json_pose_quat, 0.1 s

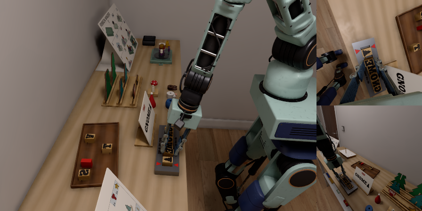R 388 105 853, 23 -1 -97, 97 0 23, 33. Base. Camera 406 771 1489, 4 -82 -57, -100 -6 3
{"arm": {"position": [0.388, 0.105, 0.853], "rotation": [0.083, 0.703, 0.702, 0.080], "gripper": 0.033}, "base": [0.000, 0.000, 0.000]}

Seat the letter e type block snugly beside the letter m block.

{"arm": {"position": [0.388, 0.105, 0.857], "rotation": [0.084, 0.703, 0.701, 0.079], "gripper": 0.001}}
